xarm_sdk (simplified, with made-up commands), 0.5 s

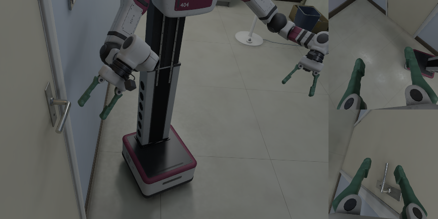R 455 -529 1192, 28 -71 -65, -32 -70 63, 60. L 519 295 1092, 32 -61 -73, -83 -55 10, 100. Camera 1083 -685 1790, -62 39 -68, 45 89 10
right.set_servo_cartesian([454.6, -529.0, 1191.7, 135.6, -25.1, -2.2])
right.set_gripper_position(510)
left.set_servo_cartesian([518.6, 294.9, 1091.7, 172.5, -42.7, -51.2])
left.set_gripper_position(850)

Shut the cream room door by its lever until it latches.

finish()
